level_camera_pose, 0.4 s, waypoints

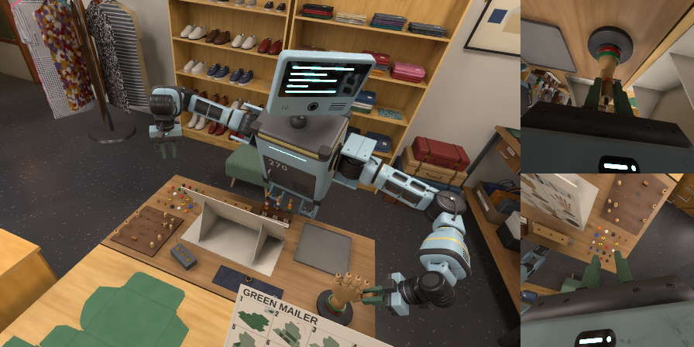R -306 583 845, 0 100 0, -95 0 -32, 26. L 422 775 409, -58 78 26, -40 1 -92, 22. Base. Camera 1703, 6 60 80, 100 -10 0
R424646461500600500405500468026 L605694352442578526460501408022 B500500500

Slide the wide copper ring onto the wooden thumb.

L605694352442578526460501408037
